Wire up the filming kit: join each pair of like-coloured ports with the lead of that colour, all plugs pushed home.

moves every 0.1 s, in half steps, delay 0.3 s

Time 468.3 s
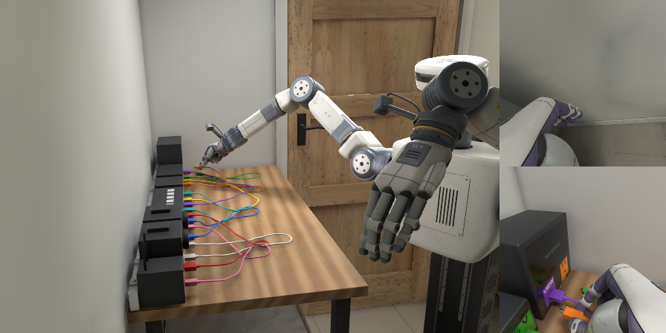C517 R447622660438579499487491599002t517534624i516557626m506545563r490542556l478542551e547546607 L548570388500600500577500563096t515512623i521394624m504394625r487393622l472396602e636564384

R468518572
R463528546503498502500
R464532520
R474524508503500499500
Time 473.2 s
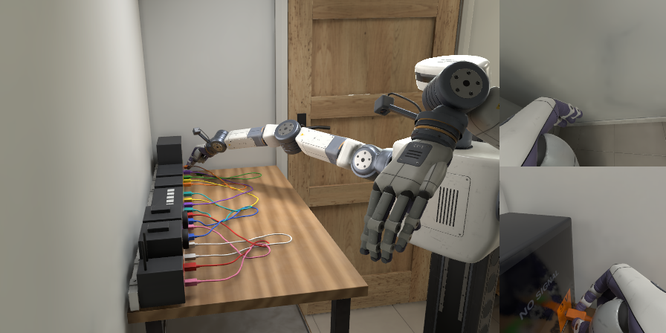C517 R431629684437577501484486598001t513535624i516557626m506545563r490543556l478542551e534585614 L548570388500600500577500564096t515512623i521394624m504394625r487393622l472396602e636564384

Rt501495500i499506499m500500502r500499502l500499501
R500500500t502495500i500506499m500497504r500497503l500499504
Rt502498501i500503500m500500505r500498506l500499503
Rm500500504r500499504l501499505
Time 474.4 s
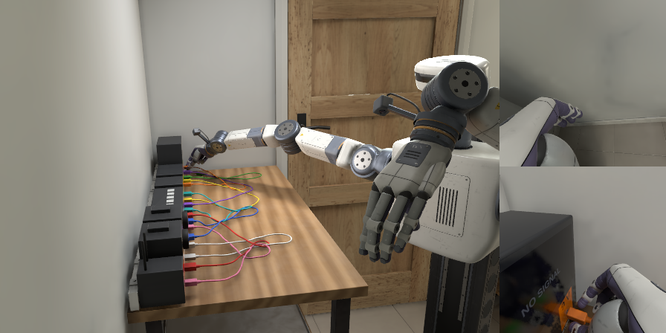C517 R430630683437577501484486598010t514529625i516564625m507545572r490540564l479539559e534585614 L547570388500600500577500563096t515512623i521394624m504394625r487393622l472396602e636564384

R515502502497500510500m499499501
R511502502499500509500
R510502503499500509500e478476475
R509504501498500508500e468478464
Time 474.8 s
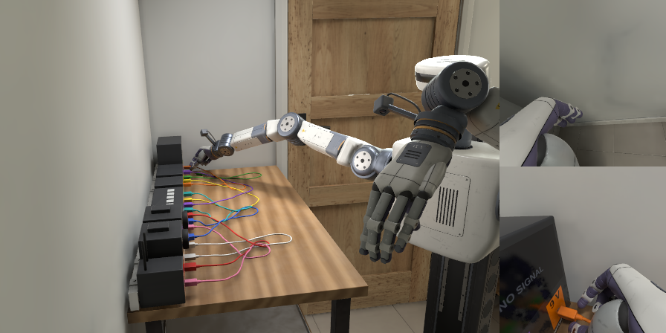C517 R434630684429570499485486598010t515529625i516564625m507544573r490540566l478539560e537578615 L548570388500600500577500563096t515512623i521394624m504394625r487393622l472396602e636564384

R505502499e475488476
hold
R500500500
hold
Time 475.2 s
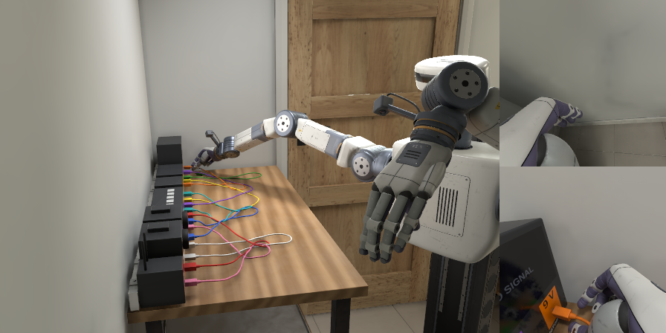C517 R436630685425566498486486598010t515529625i516564625m506544574r490540566l478539560e533573611 L548570388500600500577500563096t515512623i521394624m504394625r487393622l472396602e636564384

hold
R499500495t500506500i500496500
R499500490
R498500492t500506500i500495500
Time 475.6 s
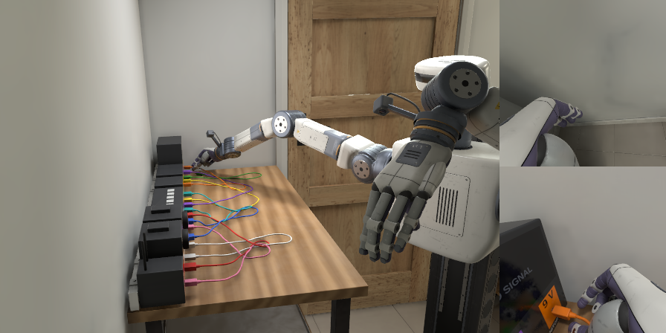C517 R436631685424565498486487598010t515529625i516564625m506544574r490540566l478539560e532572610 L548570388500600500577500563096t515512623i521394624m504394625r487393622l472396602e636564384

Rt500506500i500495500
Rt500505500i500495500
R497500501t500505500
R495498501i500498499
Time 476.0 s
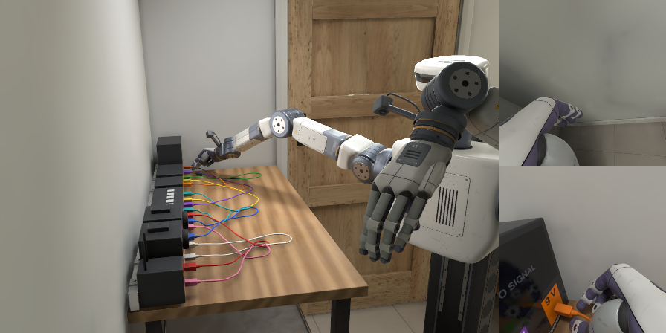C517 R436631683424565498486486598002t515535625i516560625m506543574r490540566l478539560e530571608 L547570388500600500577500563096t515512623i521394624m504394625r487393622l472396602e636564384

R492498502t501510497i502490497m500500499r500500499l500500499
R489496503t502518493i503482493m501500497r500500497l501500497
R486496501t503523490i504477491
Rm500500497r500500497
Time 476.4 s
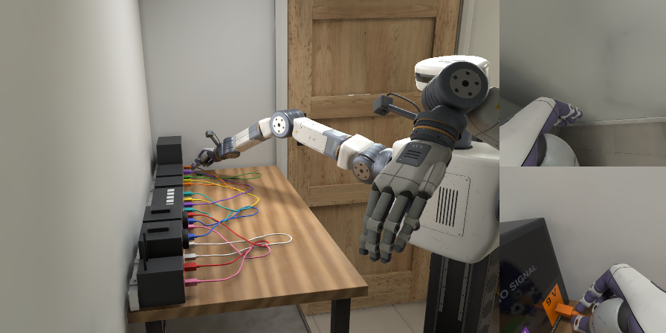C517 R436630683424566498486486598000t514539625i516557626m506544574r490540566l478539560e531572608 L548570388500600500577500563096t515512623i521394624m504394625r487393622l472396602e636564384

Rt505522491m500500497r500500497l501500498
Rm500500497l501500498
Rt505521492i503480491m500500497r500500497l500500498
Rt504515494i502485494m500500497r500501497l500500498
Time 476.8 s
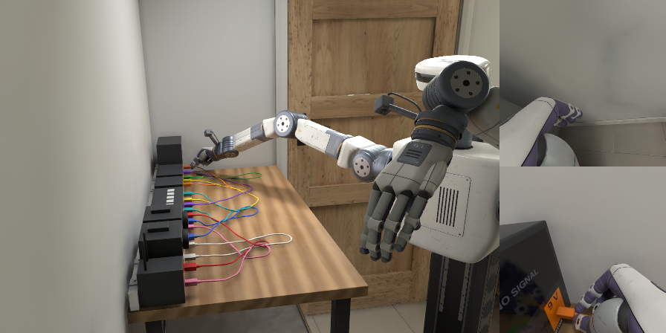C517 R435630684424565499486486598000t512541624i517555626m507544571r490540563l479539557e534574612 L548570388500600500577500563096t515512623i521394624m504394625r487393622l472396602e636564384

R491504495t504510497i501491497m500500497r500501498l500501498
R488504493t504509497i501492497m500500499r500502500l500501500
R486504492m500500502r500501502
R484506492
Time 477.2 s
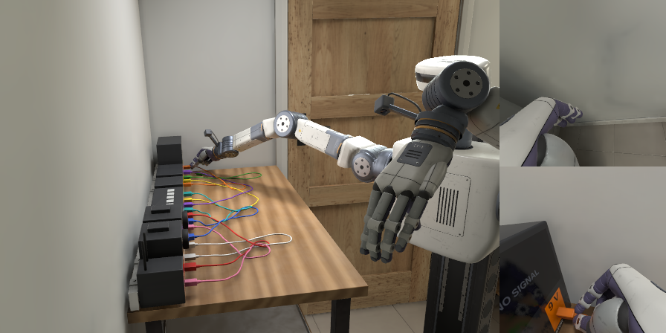C517 R435630684424566499486486598000t512540624i517554626m506544567r490540559l479539554e534574612 L548570388500600500577500563096t515512623i521394624m504394625r487393622l472396602e636564384

R484506492
R483504490m500500501r500500501l500500501
Rt504511497i501491497
R480504490t505512496i502489496
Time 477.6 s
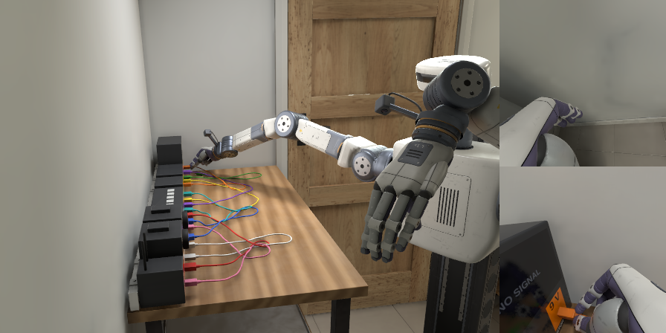C517 R434630684425566499487486598000t512539624i516554625m506544568r490541560l479540554e534575613 L548570388500600500577500563096t515512623i521394624m504394625r487393622l472396602e636564384

R485506493t505514496i502488496m500500499r499500499
R495506497
R498506499t505516495i502486495m500500498l501500499
hold
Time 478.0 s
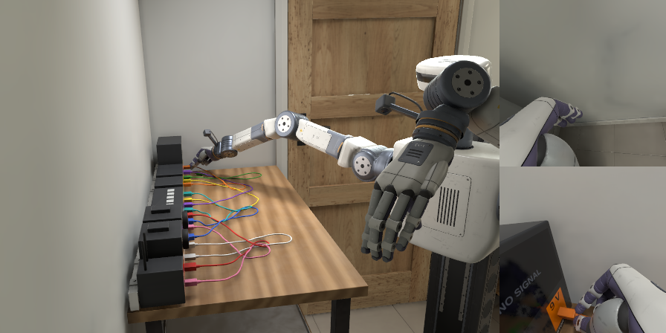C517 R434629684425566499487486598000t511539624i516555625m506544569r490541561l478540555e534575613 L548570388500600500577500563096t515512623i521394624m504394625r487393622l472396602e636564384

Rt504510497i501492497r500500499
Rt504509497m500500501r501500500
hold
Rm500500502r500500501l500500501
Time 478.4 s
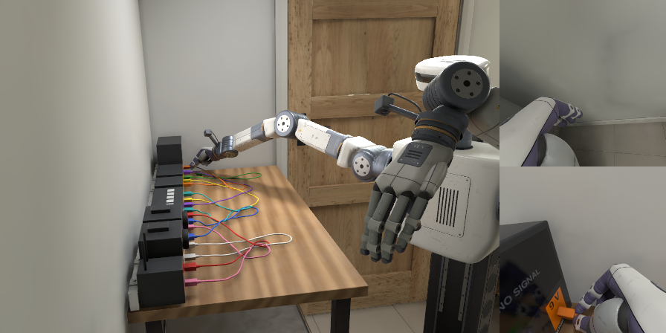C517 R434630684425566499486486598000t512540625i516554626m506544567r490541560l479540554e534574612 L548570387500600500577500564096t515512623i521394624m504394625r487393622l472396602e636564384

R497504498t503504499i500498499m500500502r499500502l500500502
R498502499t503492500i499509500m500500505r499500503
R500502500t503485500i499515500m500500505r500501503l500500502
R501502498t502484500i499516500m500499504r500500502
R504500500m500500502r500500502l500500502
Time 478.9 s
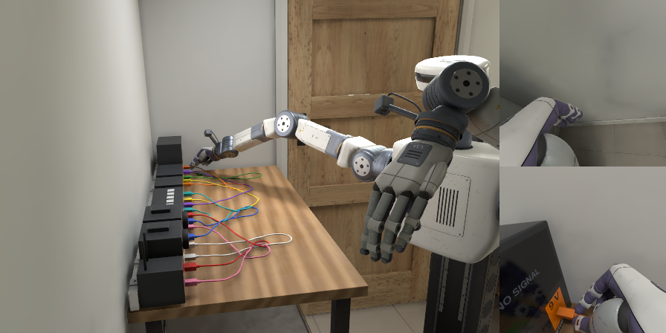C517 R434630684424565498486486598000t512539625i516555625m507544569r490541561l479540556e534574612 L548570388500600500577500564096t515512623i521394624m504394625r487393622l472396602e636564384

R509496501t500496500
R516490500i500501500r500500502
R523482500r500499501l500499501
R528468500498506499500r500499501
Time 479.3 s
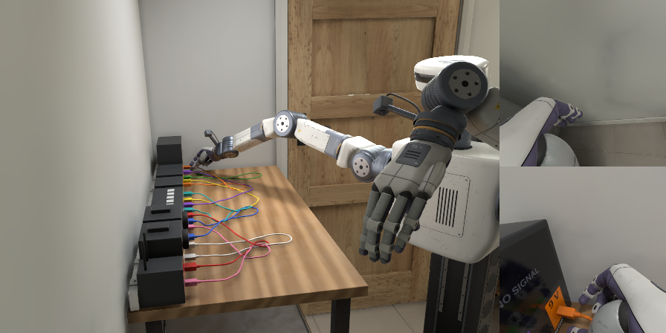C517 R435630684424565498486487598019t515523625i515571625m507543574r490541564l478540558e534573612 L547570388500600500577500564096t515512623i521394624m504394625r487393622l472396602e636564384

R532462498498512496500r500499501l501499501
R528470492495520492500
R522486483492528490500
R515502479488532488500
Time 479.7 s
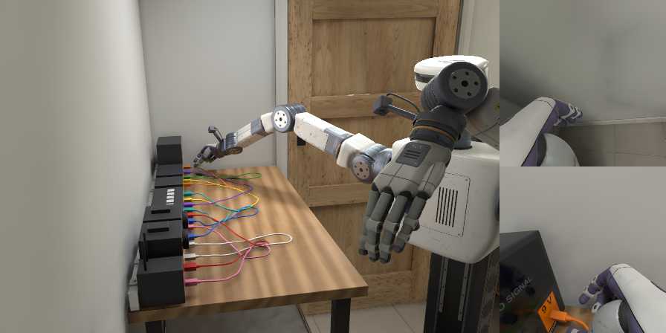C517 R440625684425566499488487598020t515523625i515571625m507544574r490541566l478539559e532566608 L547570388500600500577500563096t515512623i521394624m504394625r487393622l472396602e636564384

R512508477489534487500
R509512477489534487500
R508512479491534488500
R508514479490534489500
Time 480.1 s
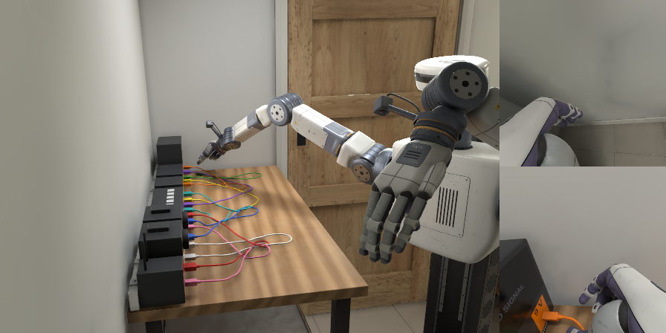C517 R444623681430571510507493600020t515523625i515571625m507544574r490540566l479539559e528558598 L547570387500600500577500563096t515512623i521394624m504394625r487393622l472396602e636564384

R507514476490532489500
R508518475492522490500
R509518477494514494500
R507512488
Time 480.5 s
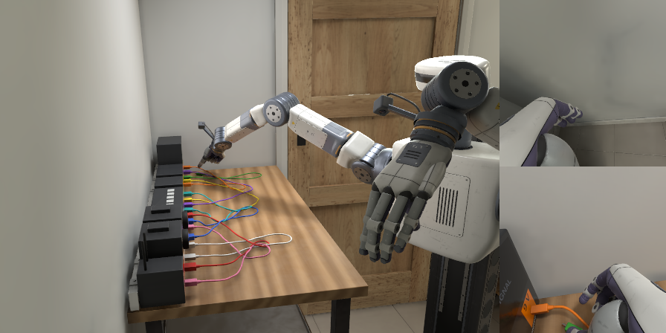C517 R447626677440577520530498595020t515523625i515571625m507544574r490540566l479539559e524557593 L547570388500600500577500563096t515512623i521394624m504394625r487393622l472396602e636564384

R503504495
hold
hold
hold
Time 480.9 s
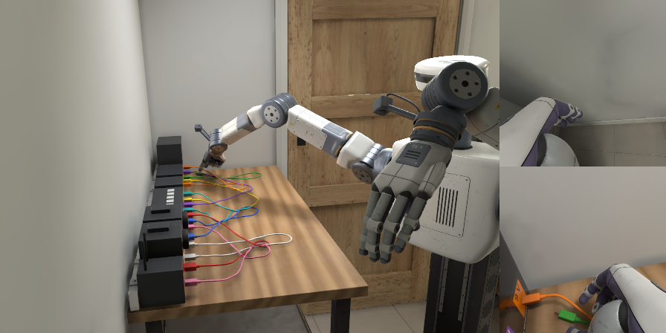C517 R448629674445580523539500592020t515523625i515571625m507544574r490540566l479539559e522557590 L547570388500600500577500563096t515512623i521394624m504394625r487393622l472396602e636564384

R487516511501502498500t500506500i500496500
R479532520
R481540519t500506500i500496500
R489532510502502501500t500505500i500496500
R497516501t500505500i500496500
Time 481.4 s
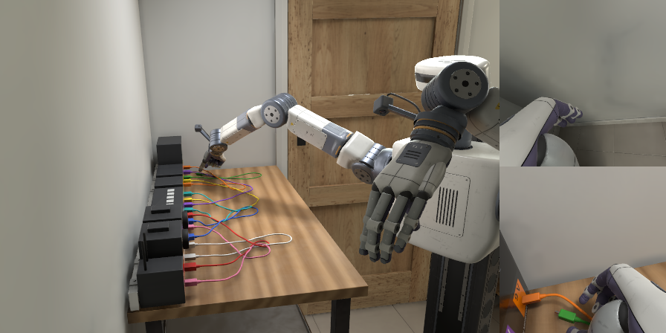C517 R447629674445580523539500592018t515524625i515571625m507543574r490540566l479539559e521558590 L548570387500600500577500563096t515512623i521394624m504394625r487393622l472396602e636564384

R501506498t500505500i500496500
Rt500505500i500496500
Rt499505499i500496500
R499504502t499506499i500495500
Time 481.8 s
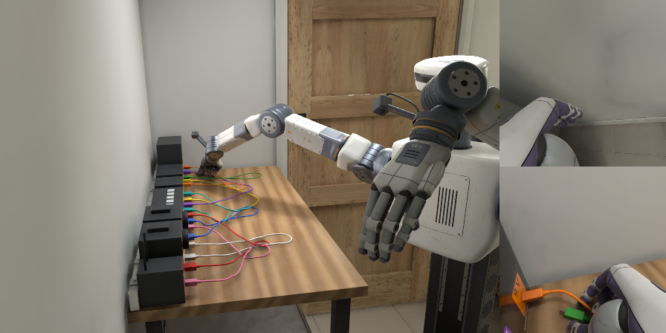C517 R445636677445580525540499591008t516531625i515566625m507543574r490540566l479539559e520566593 L547570388500600500577500563096t515512623i521394624m504394625r487393622l472396602e636564384

Rt499506499i500495500
Rt499503499i500497499
Rt500508497i502492497m500500498r500500498l500500499
Rt500513496i502487496m500500497r500500497l500500497
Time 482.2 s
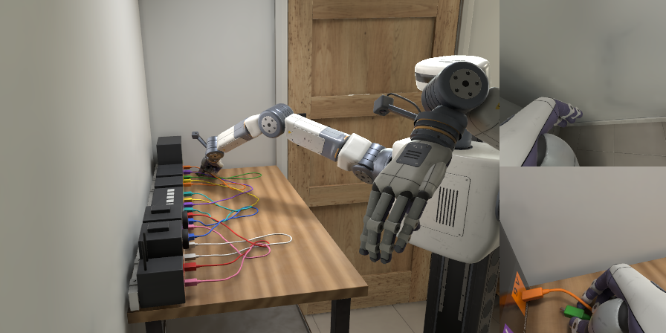C517 R445636676445580525540499592002t516536625i515561626m507544574r490540566l479539559e520566593 L548570388500600500577500563096t515512623i521394624m504394625r487393622l472396602e636564384

Rt500514496i502487496m500500497l501500497
Rm500500497r500500497
R499502497m500500497r500500497l501501497
R496500491m500500497
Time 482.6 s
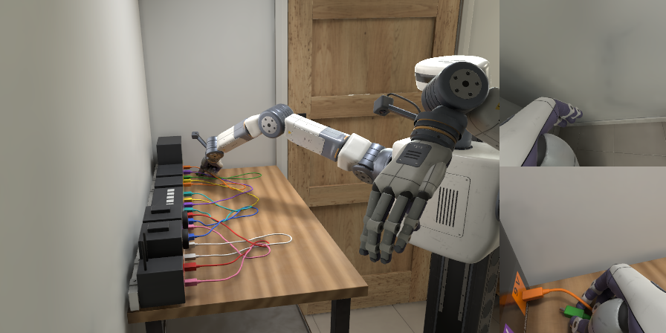C517 R445636676445580525540499592000t516537624i516560625m507544572r490540564l479539558e520566593 L548570388500600500577500563096t515512623i521394624m504394625r487393622l472396602e636564384

R492500486m500500497r500500497
R491500483m500500497r500501497l500500498
R492502486t500509497i502491497m500500497l500500498
Rt500506498i501494498m500500497r500501498l500501498
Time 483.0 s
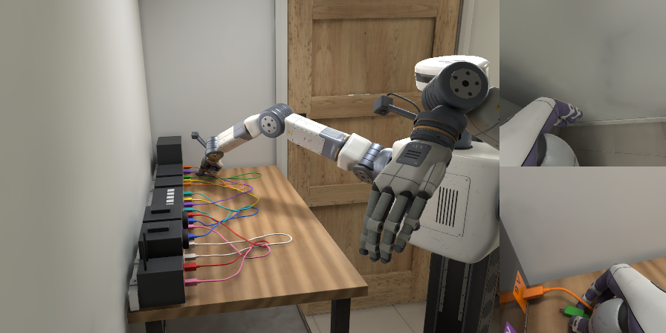C517 R445636675445580525540499591000t516537625i516560626m507544569r490540561l479540554e519566592 L548570388500600500577500563096t515512623i521394624m504394625r487393622l472396602e636564384

Rm500500499r500501499l500501500
Rt500507498i501491498
Rt500508497i501490497
Rr499501500
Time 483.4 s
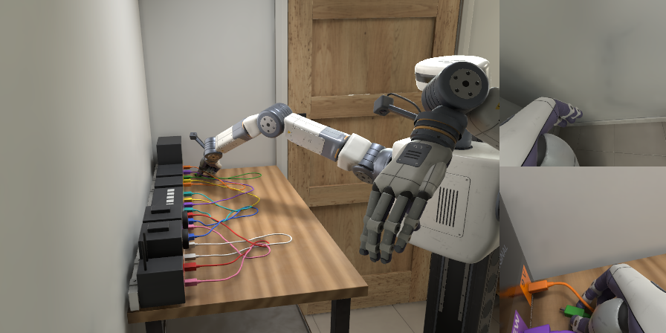C517 R444636673445580525540499591000t516538624i516561626m507544565r490541558l479540552e518565591 L548570388500600500577500563096t515512623i521394624m504394625r487393622l472396602e636564384

Rt500503499i501494498m500500502r500500501l500500501
R500500500t499493500i500503499m499500505r500500502
Rt500486500i500509500r500499506l501498506
Rt499485500i499510500r500500504
Rt499486500m500500502r500500504l500499504
Rt499489500i500503500m500500502r500500502l500500502
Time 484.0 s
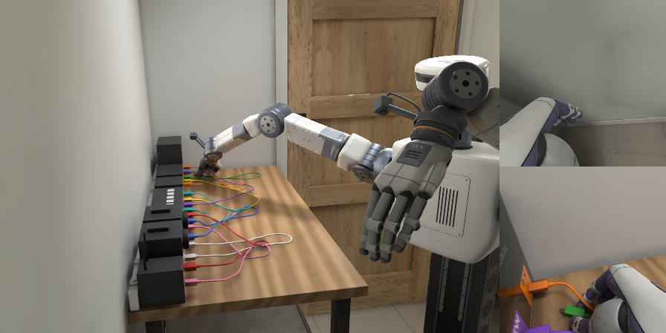C517 R444636673445580525540499592001t516537624i516562625m507544567r490542559l478541553e519565591 L548570388500600500577500563096t515512623i521394624m504394625r487393622l472396602e636564384

Rt499491500m500500502
Rm500500502r500499501
R499498497m500500502r500499501
R499494497m500500502
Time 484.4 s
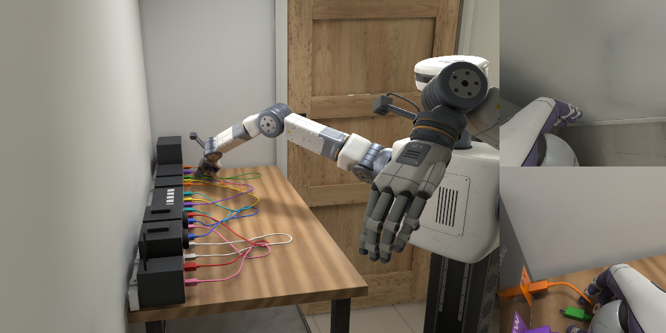C517 R444636674445580525540499591019t516523624i515571625m506544571r490541564l479539559e519565591 L548570388500600500577500563096t515512623i521394624m504394625r487393622l472396602e636564384

R499484497t498497501r500500501
R499472497
R505464491t499498501
R511462486t500499500
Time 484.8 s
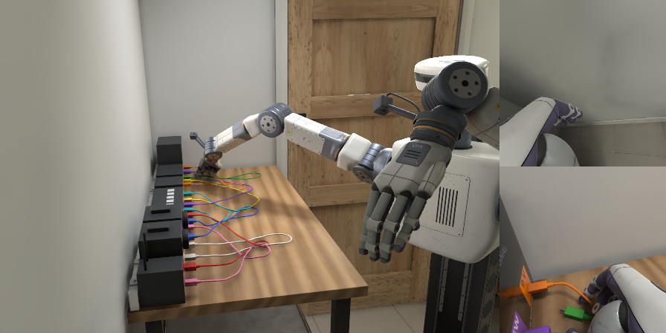C517 R444636673445580525540500591022t516520624i515572626m506544573r490540565l479539560e519565591 L547570388500600500577500563096t515512623i521394624m504394625r487393622l472396602e636564384

R516470482t501500500
R517482484i499499500
R511494490t501500500
hold
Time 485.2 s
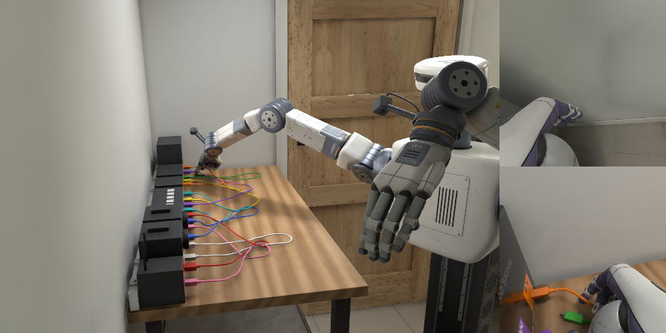C517 R445630672445580525540499591023t513520625i515572626m506544574r490540566l479539560e520560589 L547570388500600500577500563096t515512623i521394624m504394625r487393622l472396602e636564384

Rt501502500i500499500
hold
hold
R497500505500498500500t500510500i500494500
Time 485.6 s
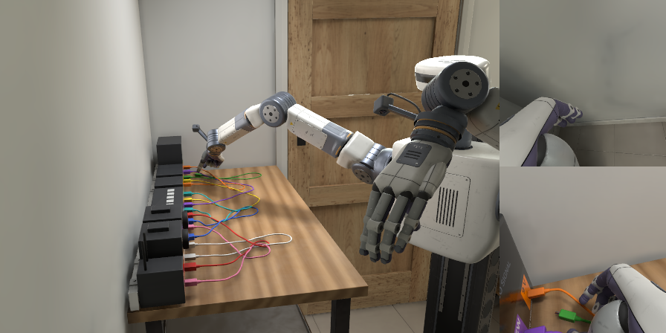C517 R447628670445580525540499592022t514521624i515571626m506544574r490540566l479539560e521556586 L548570388500600500577500564096t515512623i521394624m504394625r487393622l472396602e636564384

R492500509t500510500
R488504516498498499500t500505500i500494500
R487508518498498499500
R490514513499496502500t501513496i502485496m500500499r500500499l500500499
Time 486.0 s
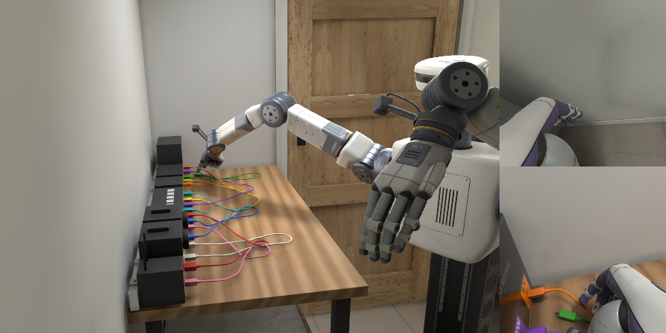C517 R447628670445580525540499592018t515524625i515570626m506544574r490540566l479539560e521556587 L548570388500600500577500563096t515512623i521394624m504394625r487393622l472396602e636564384

R494518506t500503500i500496500m500500501r499500500l501500500
R499516502t501514496i502485495m500500499r500500499l500500499
R499514502500498500500t499495501i499504501m500500501r500500501l500500501
R500512500i499505501
